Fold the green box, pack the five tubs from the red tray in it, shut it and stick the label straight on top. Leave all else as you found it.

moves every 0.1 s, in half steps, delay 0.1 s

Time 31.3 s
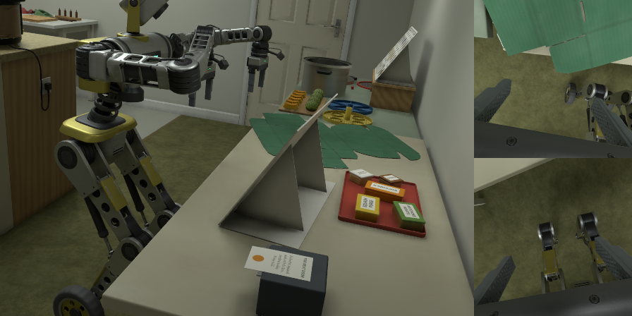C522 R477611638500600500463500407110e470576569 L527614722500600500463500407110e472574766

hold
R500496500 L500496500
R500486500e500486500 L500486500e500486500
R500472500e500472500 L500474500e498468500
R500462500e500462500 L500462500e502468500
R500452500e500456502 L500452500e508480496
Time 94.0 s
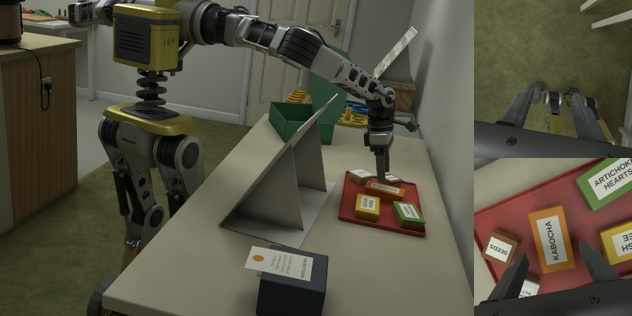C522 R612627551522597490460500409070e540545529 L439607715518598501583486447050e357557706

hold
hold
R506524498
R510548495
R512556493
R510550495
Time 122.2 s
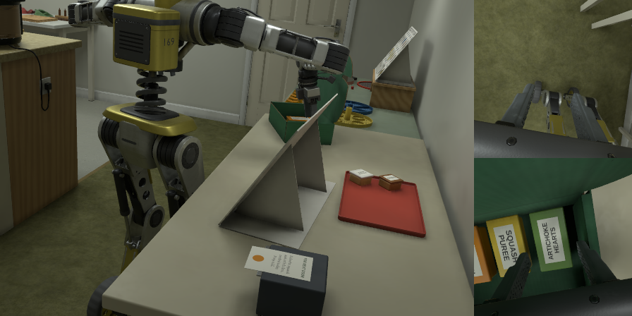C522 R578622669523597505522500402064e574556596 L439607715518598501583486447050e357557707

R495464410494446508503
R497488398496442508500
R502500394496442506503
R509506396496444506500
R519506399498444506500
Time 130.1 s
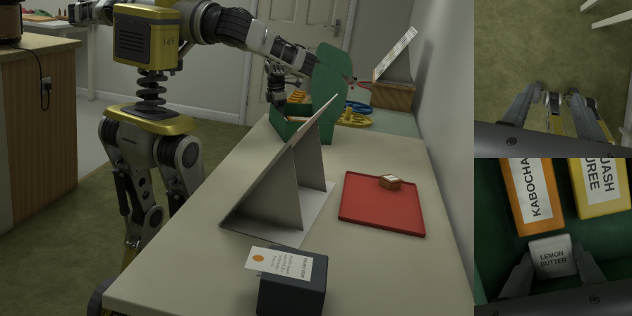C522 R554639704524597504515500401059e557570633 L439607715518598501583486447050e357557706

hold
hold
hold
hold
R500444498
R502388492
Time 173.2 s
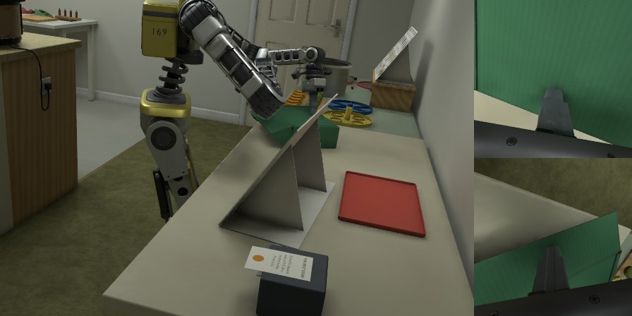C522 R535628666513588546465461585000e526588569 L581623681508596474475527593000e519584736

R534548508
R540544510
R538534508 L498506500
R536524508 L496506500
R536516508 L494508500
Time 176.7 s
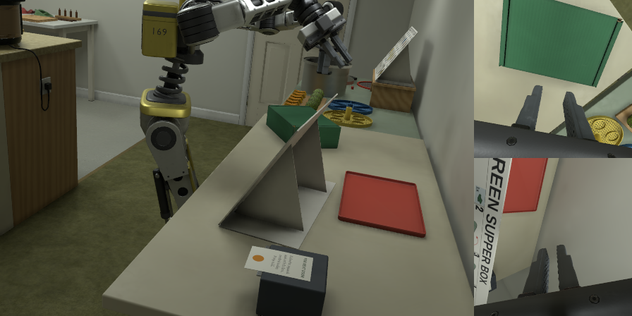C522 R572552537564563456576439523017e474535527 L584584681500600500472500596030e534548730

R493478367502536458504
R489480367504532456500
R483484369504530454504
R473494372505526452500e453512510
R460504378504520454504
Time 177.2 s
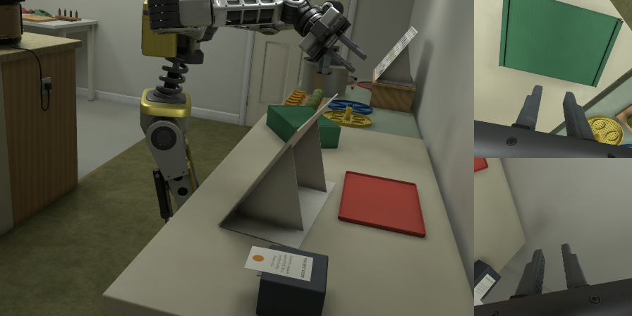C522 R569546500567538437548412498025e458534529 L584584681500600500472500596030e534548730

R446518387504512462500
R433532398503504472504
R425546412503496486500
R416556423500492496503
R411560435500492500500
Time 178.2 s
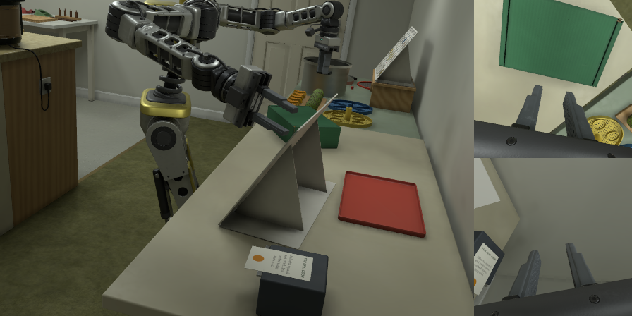C522 R528571456577522440524403494036e436542538 L584584681500600500472500596030e534548730

R431578434
R449578433500498500500
R474550457
R491516485500500502500
hold
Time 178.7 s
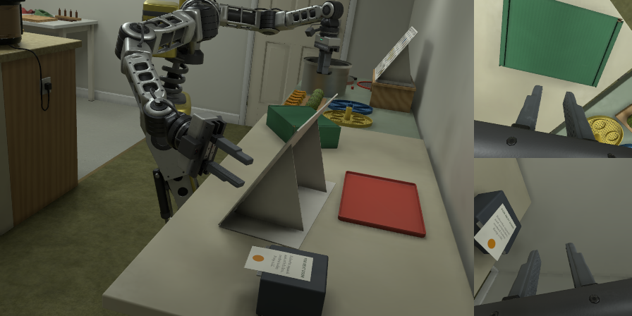C522 R512590439579522442523403495036e444553535 L584584681500600500472500596030e534548730

hold
R500502498
R500506498e502500498 L500506500e500510498
R500518500e502512498 L500518500e500522498
R500532500e502530498 L500534500e500532500
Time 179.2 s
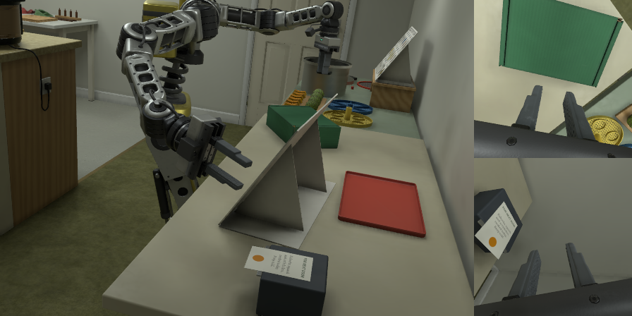C522 R512590439578522442524403495036e444553534 L584584681500600500472500596030e534549730

R500542498e502542500 L500544500e500540502
R500550500e502546500 L500550500e500546502
R500548500e502546500 L500548500e500546500
R500538500e500540500 L500540500e500540500
R500536500e500536500 L500536500e500536500
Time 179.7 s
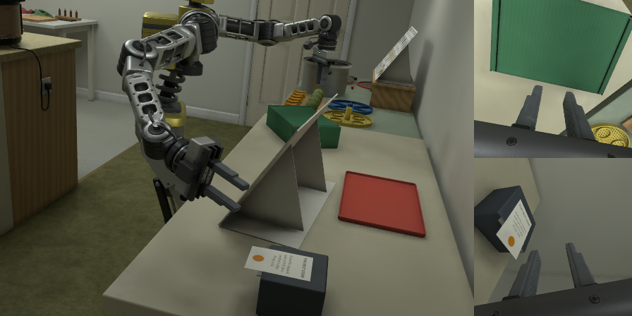C522 R512603439578522442524403495036e445566534 L584597681500600500472500596030e534563730

R500538500e500536500 L500536500e500536500
R500538500e500538500 L500538500e500538500
R500538500e500538500 L500536500e500538500
R500536500e500536500 L500536500e500536500
R500534500e500534500 L500536500e500536500
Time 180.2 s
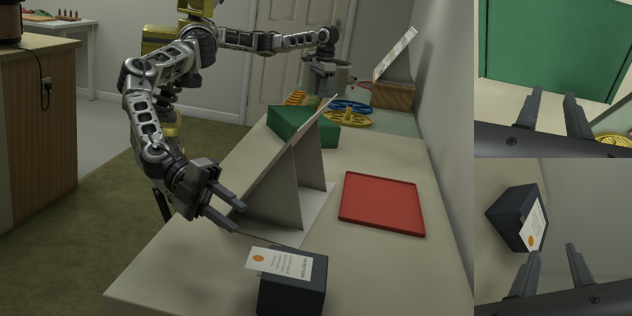C522 R512613439578522442524403495036e445574534 L584607681500600500472500596030e534571730

R500534500e500534500 L500534500e500534500
R500534500e500534500 L500534500e500534500
R500526500e498530500 L500526500e500530500
R500514500e496518500 L500514500e502520498
hold
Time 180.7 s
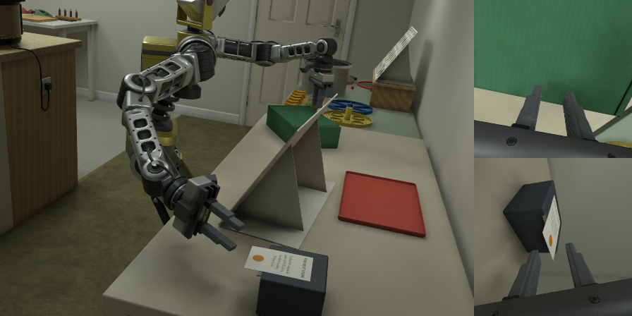C522 R512622439578522442524403495036e444584534 L584616681500600500472500596030e534581730

hold
hold
hold
R517508483
R534514468502500498490
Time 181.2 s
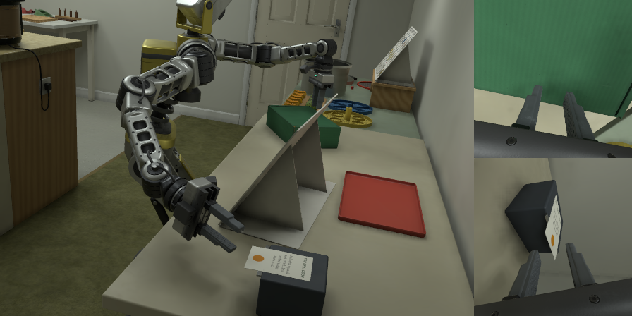C522 R512622439578522442524403495036e447585533 L584616681500600500472500596030e534581730

R544516464
R540514466500500500500
R525506479
L500500500
hold
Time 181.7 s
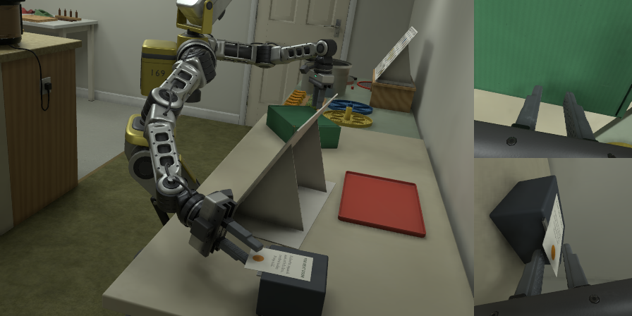C522 R521625431579522442523403495026e462589529 L584616681500600500472500596030e534581730

hold
hold
R500500500500500500474
hold
hold
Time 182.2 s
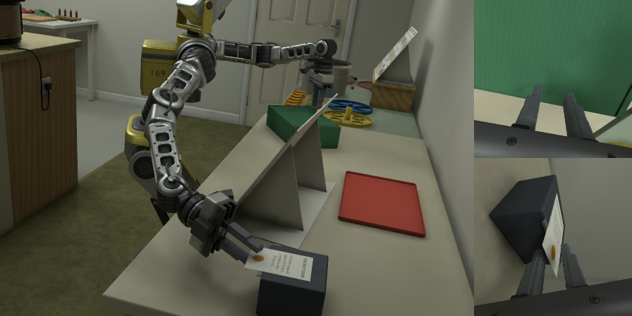C522 R521625431579521442522403495002e462589529 L584616681500600500472500596030e534581730

hold
hold
hold
R498506500 L500496498
R498496500e500484500 L500486498e500486500
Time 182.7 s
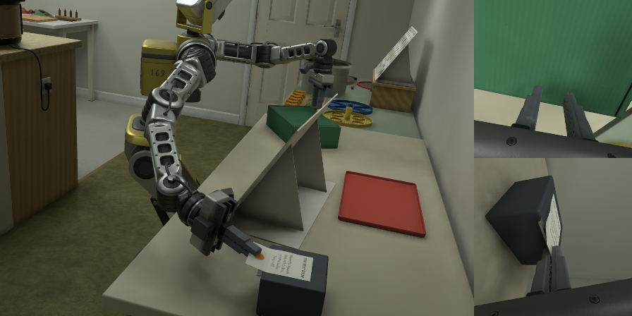C522 R521624431579521442522403495000e462589529 L584616682500600500472500596030e534581730

R498480500e502470500 L500472500e500472500
R500460500500500502500e500458500 L500460502e500460500
R500450500e496452500 L500452500e500456498
R500450500e494450500 L500450500e500454498
R500460502e498458500 L500458500e500458500
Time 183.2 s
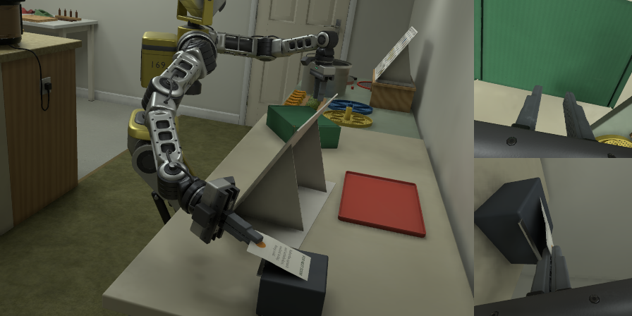C522 R521615431578522442524403495000e461578529 L584606681500600500472500596030e534570729

R500460502e500460500 L500460500e500460500
R500456500e500456500 L500458500e500458500
R500454500e500456500 L500456500e500456500
R502456500e500458500 L500458500e500456500
R500460500e502460500 L500460500e500458500
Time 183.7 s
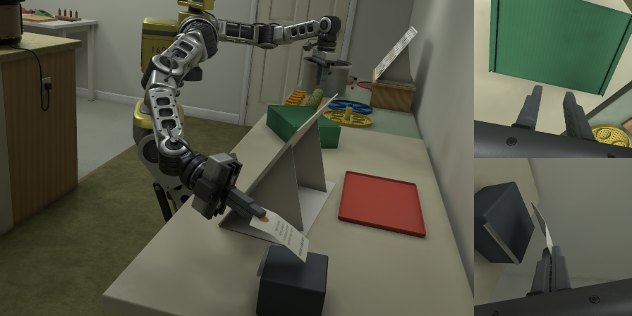C522 R521603431578522442524403495000e461566529 L584594681500600500472500596030e534559730

R500458500e500458500 L500458500e500458500
R500460500e502458500 L500460500e500458500
R500470500e506466500 L500470500e500464500
R500484500e506482500 L500484500e500478502
hold
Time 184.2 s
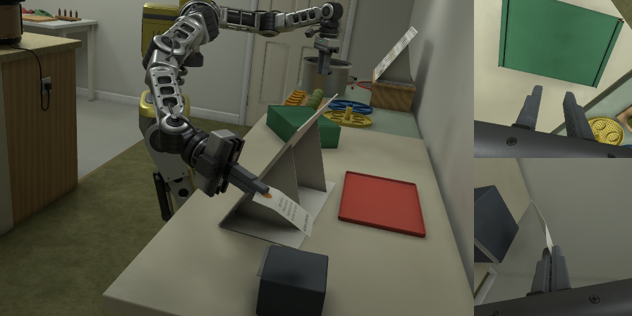C522 R521593431578522442524403495000e462556529 L584584681500600500472500596030e534549730

hold
hold
hold
hold
R515478519 L500502500
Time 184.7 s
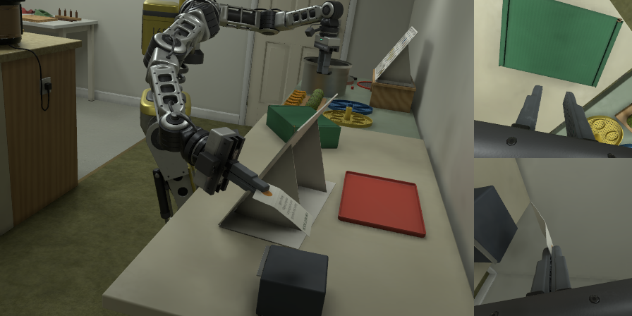C522 R521593431578522442524403495000e462557529 L584584681500600500472500596030e534549730

R530454538 L500504500
R536440548 L500504502e500494504
R543430554 L500506500e500488506
R551420563 L500506498e500492504
R552418569 L500506500e500498502
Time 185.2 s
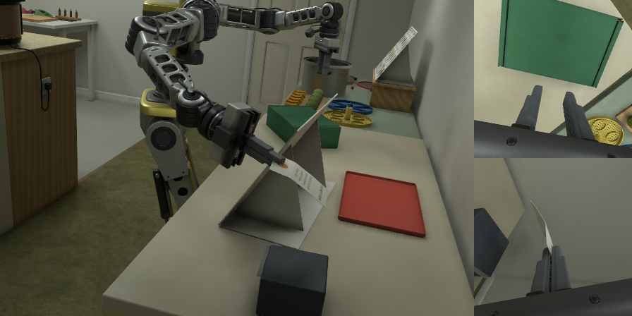C522 R530578443578522442524403495000e447544533 L584585681500600500472500596030e534547731

R552418569 L500508500
R554420569 L500508500
R554424571 L500508500
R554428575 L500506500
R556432579 L500506500
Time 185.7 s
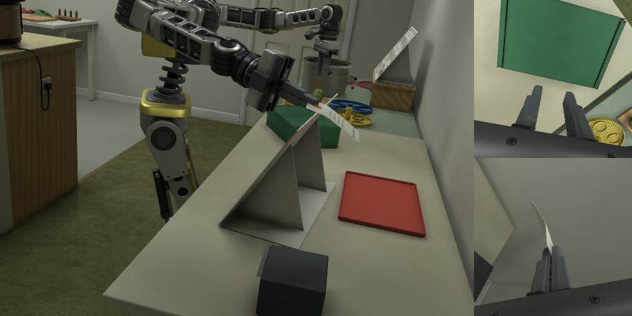C522 R543558461578522442524403495000e443532535 L584587681500600500472500596030e534548731

R560442583 L500508500
R560450585 L500508500
R561460589 L500506500
R563468595 L500506500
R563478597 L500508500
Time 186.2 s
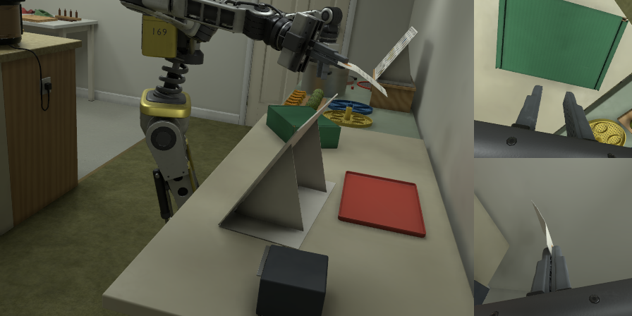C522 R560542487578522442524403495000e448523535 L584589681500600500472500596030e533549731

R561486597 L500508500
R561494599e559524473 L500506500
R561500599e574532472 L500506500
R561502599e585536474 L500508500
R559506601 L500508500
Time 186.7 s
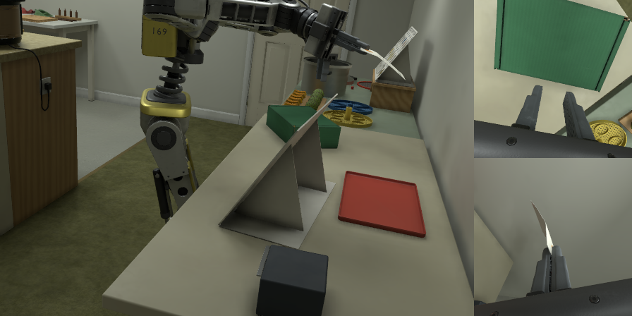C522 R577540515578522442524403495000e466529528 L584591681500600500472500596030e533550731

R555512603 L500506500
R551518605 L500506500
R545524604 L500508500
R537530606 L500508500
R531538606500496500500 L500506500
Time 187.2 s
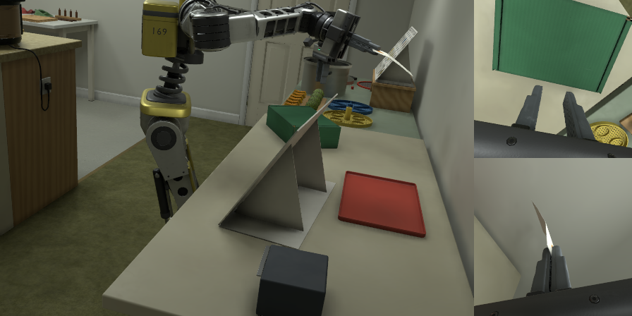C522 R589543542578522442524403495000e491542528 L584593681500600500472500596030e533551731

R524546607500490500500 L500506498
R514554607500486502500 L500508498
R509560603500484502500 L500508500
R503566600500482502500e544540534 L500506500
R495568598500482502500e538538534 L500506500
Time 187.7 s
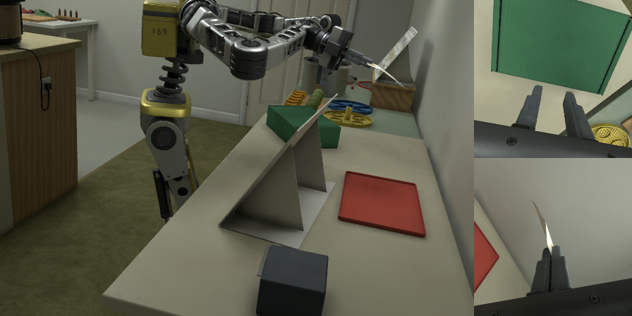C522 R594559574584523451525403498000e515559539 L584595681500600500472500596030e533552731

R491570598500482502500e536544538 L500508500
R491572598502482502500e534550544 L500508500
R489572598500482502500e530550548 L500506500
R487570597500482502500e527548550 L500506500
R483564599500482500500 L500508500
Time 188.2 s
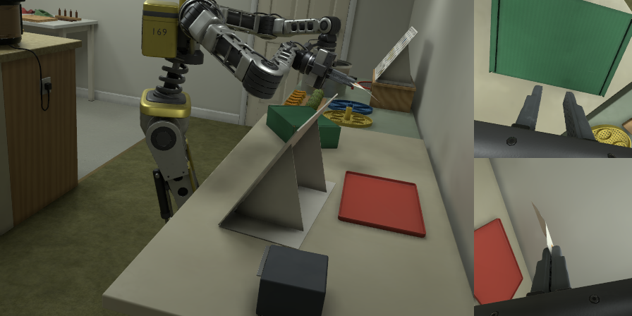C522 R591578601591525466527404502000e524572552 L584597681500600500472500596030e533553731

R481560601500482500500 L500508500
R477556603500482502500 L500506500
R470552605500482502500 L498508500
R466546606500486500500e518540575 L498508500
R464542606500490500500e518538585 L500506500
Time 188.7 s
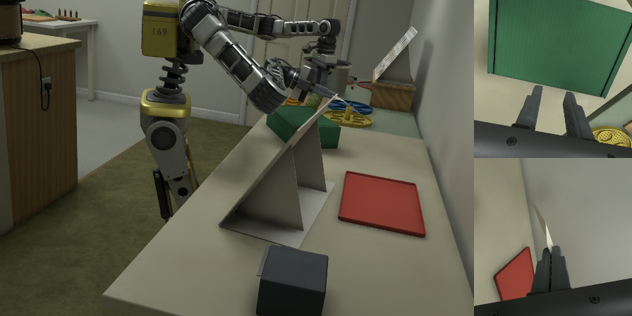C522 R584594630595525481527404507000e529586570 L584599681500600500472500596030e533555731

R460536606500492500500e511540593 L500506500
R456532606e495548600 L500508500
R454526606e464564606 L500508500
R452524606e436572609 L500506500
R453522604e420566608 L500506500
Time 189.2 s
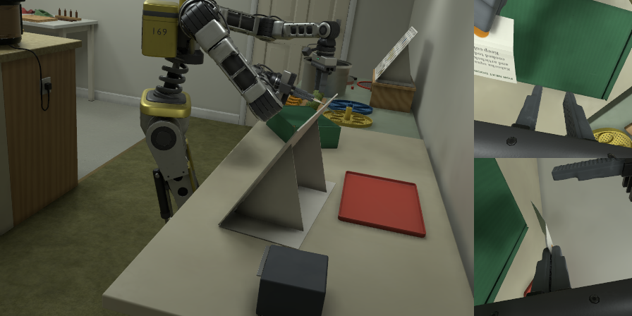C522 R572603659596525485526404508000e522601599 L584601681500600500472500596030e532555731

R455520596e417550600 L500506500
R471512559e447524559 L500504500
Re483506517
R500500500
hold
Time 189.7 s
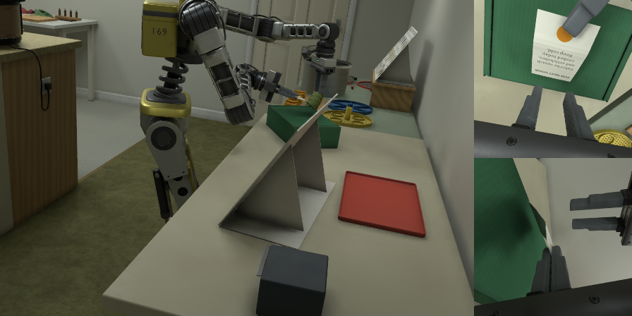C522 R564606676596525485526404508000e511608613 L584602681500600500472500596030e532556731

R500502502 L500502500
R502512502 L500512500
R500520504e482508499 L498524500
R498524504e474512501 L498530500
R496524502e478512499 L498530500
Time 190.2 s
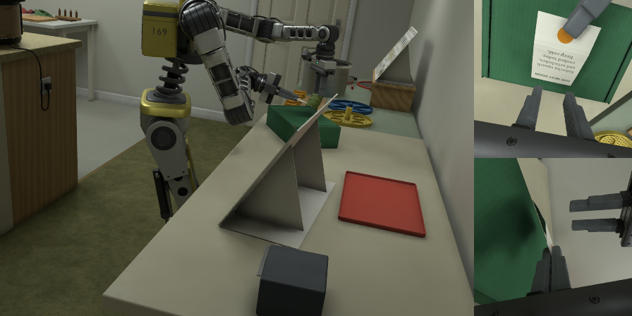C522 R564609676596525486526404508000e509608613 L583605681500600500472500596030e532557731

R496526500 L498528500
R494524500500498500500 L498528500
R492524498 L498530500500498500500
R494524498 L498530500
R496524498 L498528498
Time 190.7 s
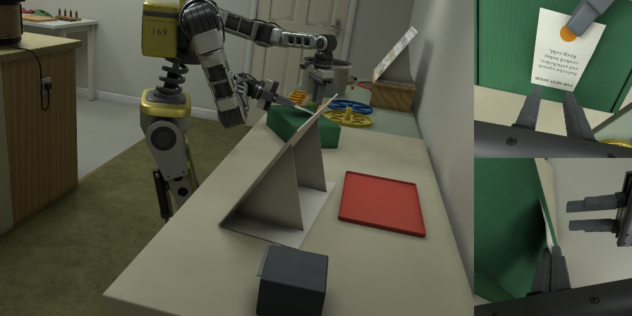C522 R563616676596525486526404508000e505611612 L583613681500600500472500596030e531561731

R494522498 L498530500
R496514500 L500532500
L500534500
R500500500 L500528500
R500500500500500500510 L500518500
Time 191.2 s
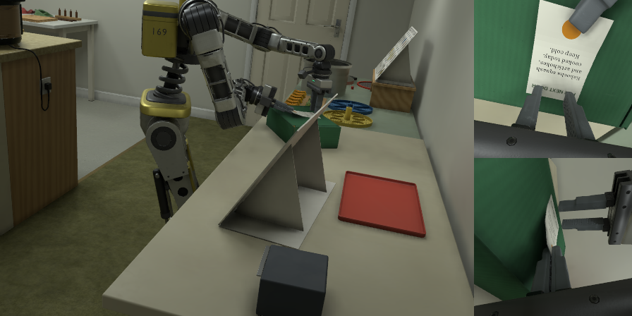C522 R562620676596525486526404508000e503611611 L582623681500600500471500596030e530566730

R500498500500500500509 L500508500
R500494500
hold
hold
hold
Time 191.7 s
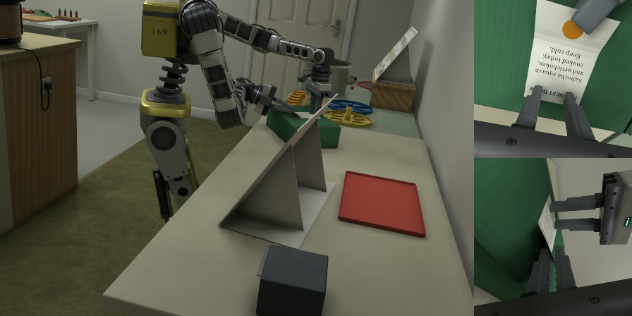C522 R562619676596525486526404508008e503611611 L583624681500600500471500596030e530566730

hold
hold
R474492505
R452484507500498502500
R458488504500486504500
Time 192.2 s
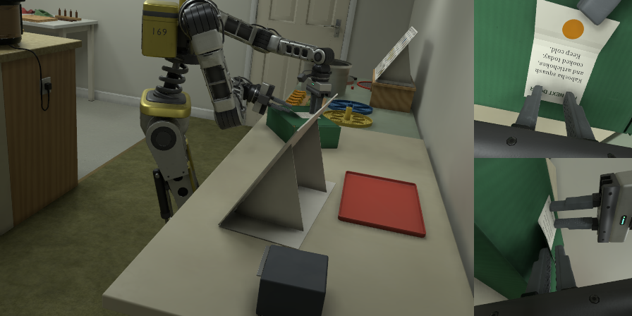C522 R556617676596526487527404508008e501612612 L583624681500600500471500596030e530566730

R476496497502474506500 L500504500
R486502491502468508500
R490504491502466508500
R492504494502468508500
R492502494502468508500e519486435
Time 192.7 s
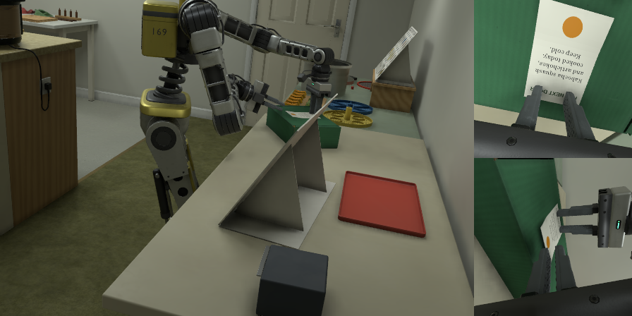C522 R552617675594532512530406514008e502613599 L583624681500600500471500596030e530566730

R490502493502466508500 L500506500
R488502491502466508500
R490502491502468508500
R490504491502468508500
R488504491502468508500
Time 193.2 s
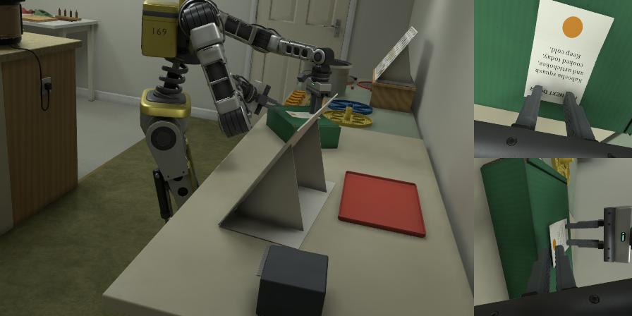C522 R548618673581539543531408524008e508606577 L583624681500600500471500596030e530566730

R486502491502466508500
R488502491502466508500 L500508500
R489506489500468508500
R490520491497468510500
R496538496495470510500
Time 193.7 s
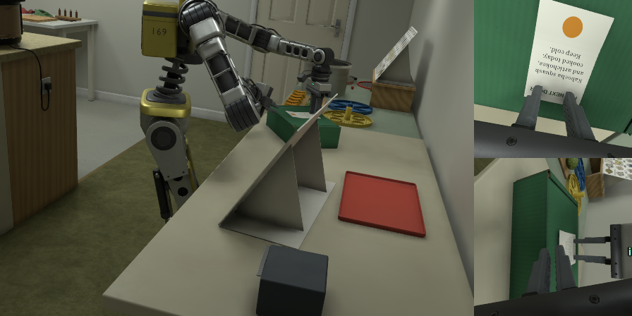C522 R545619670563544564529410532008e512597564 L583624681500600500471500596030e530566730

R506552500494476508500
R512554503494480506500 L498508500
R510534501496488504500 L480508495
R504512498 L462508490
L451508487
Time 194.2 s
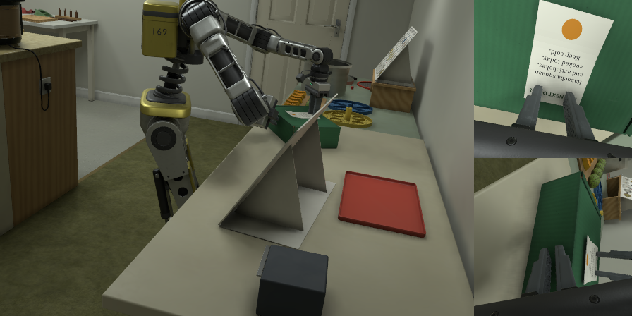C522 R546630670548550572528413541008e516590559 L579624680501600500471500596030e529567732

L449508487
L451508485
L449508485e493506514
L449508485
L449508487
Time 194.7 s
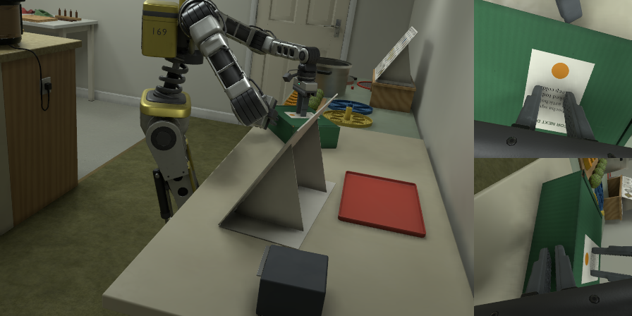C522 R546630670548550572528413542008e516590559 L567624676501600500471500596030e527569736

L449508487
L455508488
L466508490
hold
hold
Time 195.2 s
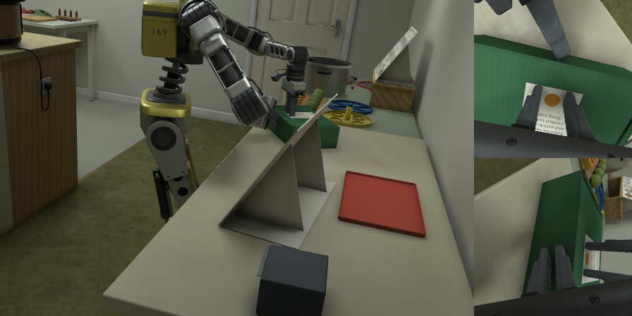C522 R546630670548550572528414542008e516590559 L559624674502600500472500596030e525571738

L494508500500500504500
R502498500500500500505 L494502500500500504503
R488496491502494498500 L495472510498500502500
R473490481504488496506 L499440524496500500511
R463494476506486496500 L493440548492500498500
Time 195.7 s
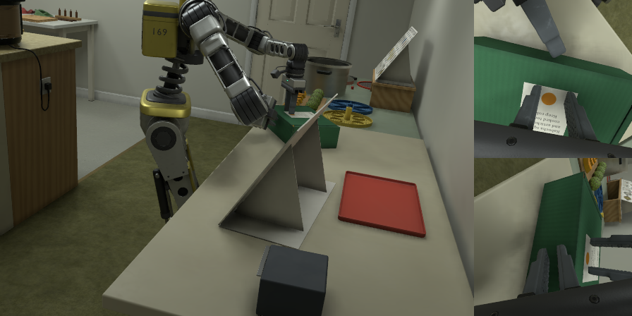C522 R543629668545549575525413542019e514588556 L558617676500600499471501596042e525568741

R469496476510488497507 L482460571490502497509
R473496479512490495500 L480472583488500497500
R473498479512490495509 L478476583488500497510
R473498479512490495500 L478476581488500497500
R475498479512490495508 L478474581488500497509
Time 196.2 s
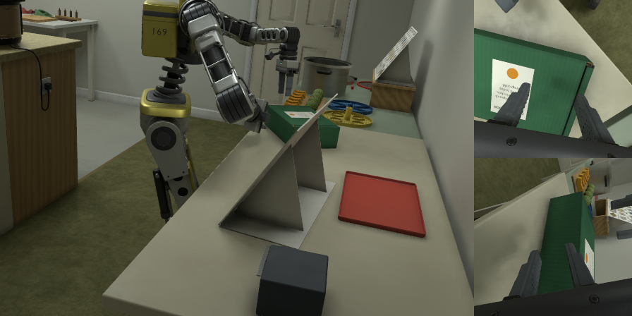C522 R536628662539539583518408535035e506587548 L553609695504599489472512595061e514565759

R473498479512490495500 L478474583488500497500
R473496477512490495508 L478476583488500497510
R473496479512490495500 L478476583488500497500
R475498479510490495500 L480476575488500497500
R485500485506494496500 L488486545
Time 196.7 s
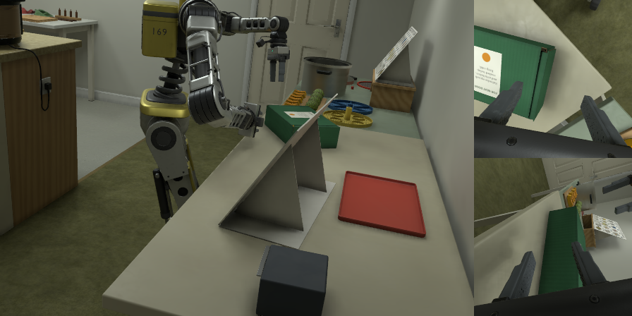C522 R528628655531527591509404525051e484588542 L546601720507597476473525593080e487558780

L497496516498500500500
hold
hold
hold
hold
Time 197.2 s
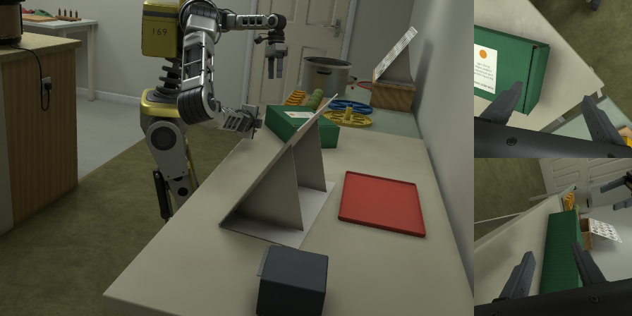C522 R527628654531526592508403524051e481589542 L545601722507597475473526593080e485557780

hold
hold
hold
hold
hold
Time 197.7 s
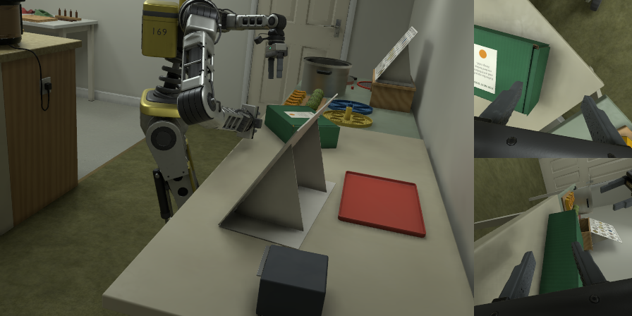C522 R527628654531526592508403524051e481589543 L545601722507597475473526593080e485557780

done
